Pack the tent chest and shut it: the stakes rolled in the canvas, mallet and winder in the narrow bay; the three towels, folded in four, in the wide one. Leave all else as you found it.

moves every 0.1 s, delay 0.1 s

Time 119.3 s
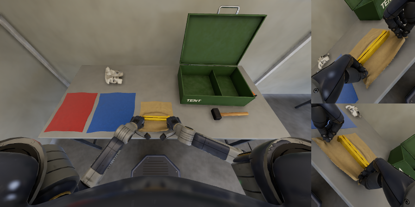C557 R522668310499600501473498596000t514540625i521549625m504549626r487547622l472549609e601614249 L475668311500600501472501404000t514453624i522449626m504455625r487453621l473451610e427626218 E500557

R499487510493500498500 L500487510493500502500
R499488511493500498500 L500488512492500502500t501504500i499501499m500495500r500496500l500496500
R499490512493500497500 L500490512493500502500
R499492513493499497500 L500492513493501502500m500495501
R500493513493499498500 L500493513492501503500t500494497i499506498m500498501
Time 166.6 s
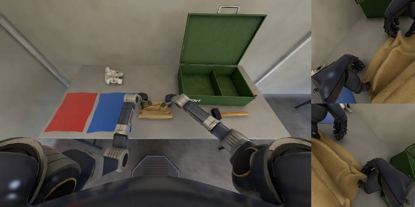C557 R524674357500600502471498596022t516534622i521570624m504573625r488570621l472572609e585618272 L476673359500600501471501404047t515484624i521423625m504423625r487423622l473421610e455631258 E500557

R500501498t500502500l500498500
R500501498i500498500m500499500r500498500 Lt501498500
R500501497t500502500m500499500
R500501497500500500500l500499500
Rt500501500m500498500r500499500l500499500
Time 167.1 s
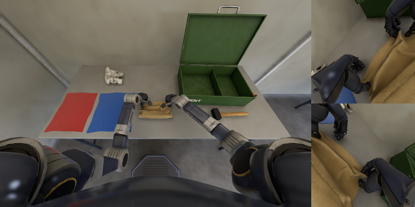C557 R524674356500600503471497596017t516537622i521568624m504571624r488568621l472570609e585619271 L476673359500600501471501404046t515484624i521423625m504423625r487423622l473421610e455631258 E500557

R500501498t500501500i500498500r500499500l500498500
R500501497501500500500
R500501497t500501500m500499500r500499500
R500501497t500501500m500499500r500498500l501499500
Ri500499500
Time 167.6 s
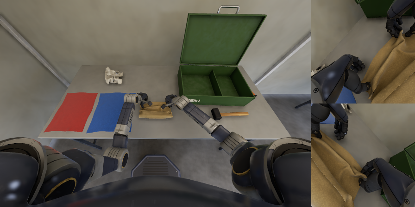C557 R524674356499600504471496596014t516539622i521567624m504569624r488567621l472568609e585619270 L476673359500600501471501404046t515484624i521423625m504423625r487423622l473421610e455631258 E500557

R501501498500500500500m500499500l500499500
R501501497t500501500i500498500l500499500
Rm500499500
Rr500499500l500499500 Lt501498501
Ri500498500m500499500l500499500
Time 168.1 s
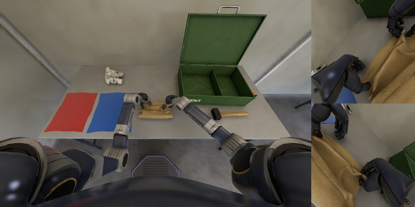C557 R524674355499600504471495596010t516541622i521565624m504567624r488564621l472567609e585620269 L476673359500600501471501404046t515484625i521423625m504423625r487423622l473421610e455631258 E500557

Rt500501500m500499500
Rr500499500l500499500
Rm500499500
Rl500499500
Rt500503499i500497499m500498500r500499500 L500503498501501500500
Rt501512495i500492498m500496499l500499500 L500503498502501499500t501498499
R500501500t502517493i500489497m500494499 L499502498503500499500
R499501501m500495499r500499500l500499500 L499502499504500499500
Rt501513494i500492497m500496499r500498500l500498500 L500502499503500499500
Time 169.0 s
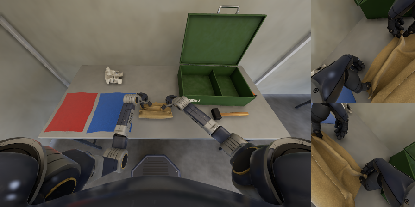C557 R525674355499600504471496596000t517547620i521561624m504562623r488563621l472565609e585619269 L476673359501600504471504405045t515483624i521423625m504423625r487423622l473421610e454631257 E500557

R500501501t501513494i499490497 L500502499
Rt501513494r500498500l500498500 L500502501
R500501500500500500500m500498500 L500502503501500500500
R500501500t502513494i500489497l500499500 L499502504
Rr500499500l500499500 L499502505
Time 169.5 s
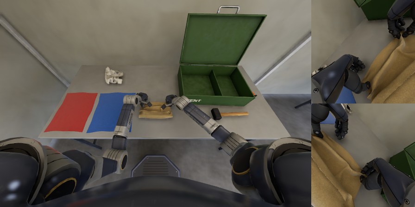C557 R524674356499600504471496596000t516549620i520562624m504559623r488560621l472562609e585619270 L476673360501600506471506405045t516483624i521423625m504423625r487423622l473421610e454631257 E500557

Rt502514493i500488496m500498499 L499502506
R500501500t502514493r500498500l500498500 L499502507t499500500
L499502507
R500500500 L499502507
L499502508t499500501
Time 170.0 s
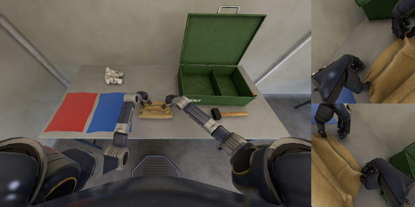C557 R524674356499600504471496596000t516549620i521561624m504559623r488558621l472560609e585619270 L476673364501600506471506405046t515483624i521423625m504423625r487423622l473421610e455630261 E500557

L498502507
Rt502514493m500498500 L498502506
R500500500 L499503505
Ri499487496 L499503504t500498500
Rm500497499 L499503502t500497500
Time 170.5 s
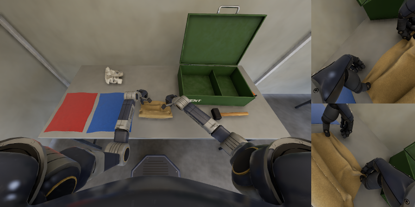C557 R524674356499600504471496596000t516549620i521562624m504558623r488558621l472560609e585619270 L476672368501600506471506405048t515486625i521423625m504423625r487423622l473421610e456629264 E500557

Rt502515493
hold
Rr500499500l500499500 Lt500496499
Ri499486495m500497499
Rt502515492
hold
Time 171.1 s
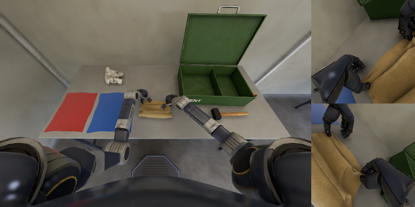C557 R524674356499600504471496596000t516550620i521562625m504558624r488557621l472559609e585619270 L476673368501600506471506405045t515483624i521423625m504423625r487423622l473421610e456629264 E500557

hold
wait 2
L499498499
L499494498
L500492497t500500501
L501493495r500502500l500502499
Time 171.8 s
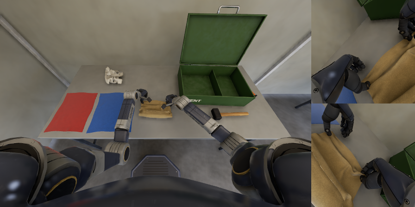C557 R524673356499600504471496596000t516550620i521562625m504558624r488557621l472559609e585619269 L476671367501600506471506405044t515482624i521423625m504423625r487423622l473421610e456629264 E500557

L500495489t500496500i500502500m500501500r500505500l500505499
L500498482499500500500t500499499i500503500m500503500r500502500l500502500
L501500479498500500500t500495499i500502500m500501500
L501501479498500501500t500501500i500501500m500502500
L500502485
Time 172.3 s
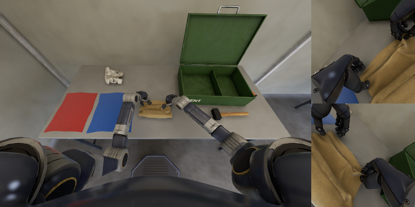C557 R524673356499600504471496596000t516550620i521562625m504558624r488557621l472559609e585619269 L476670360501600504471504404039t515479624i521425625m504424625r487425622l472423609e455631258 E500557

L500503493499500500500
L500504498
Ri500485495 L500506499
L499506499
L499505499
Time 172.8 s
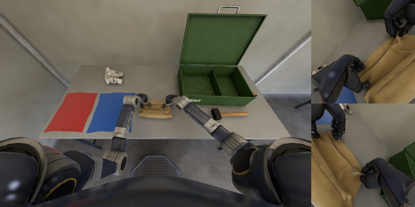C557 R524674356499600504471496596000t516550620i521562625m504558624r488557621l472559609e585619269 L476672357501600503471503404040t515480624i521425625m504426625r487425622l472423610e454631255 E500557

hold
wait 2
L499502498t500496500i500504500m500504500r500505500l500504500
L499502497
L499502497t500496500i500504500m500504500r500505500
Rt502515492 L499502497501500500500t500496500i500504500m500504500r500506500l500504500
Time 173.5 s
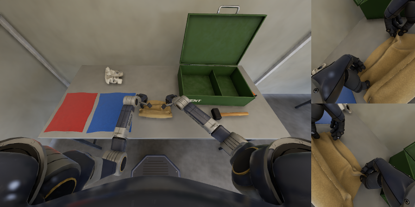C557 R524674356499600504471496596000t516550620i522562625m504558624r488557621l472559609e585619270 L476673357501600503471503404035t515479624i521428625m504429625r487429622l472427610e453631255 E500557

L499503497t500496500i500504500m500504500r500506500l500504500
L499503496t500496500i500504500m500504500r500506500l500504500
Lt500496500i500504500m500504500r500506500l500505500
L499503497t500496500i500504500m500504500r500506500l500505500
L499503497501500499500t500496500i500504500m500504500r500506500l500506500
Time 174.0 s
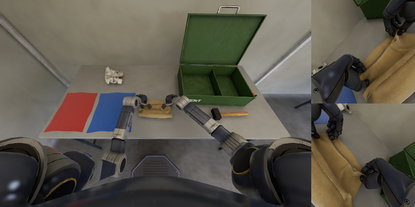C557 R524674356499600504471496596000t516550620i522562625m504558624r488557621l472559609e585619270 L476673356501600504471504404025t515475624i521434625m504435625r487438622l472433610e453632254 E500557

L499503497t500495500i500504500m500504500r500506500l500506500
L498503497t500495500i500504500m500504500r500506500l500506500
L499504497t500495500i500504500m500504500r500506500l500506500
L499504497501500500500t500494500i500505500m500504500r500506500l500506500
L499504496t500494500i500505500m500504500r500506500l501506500
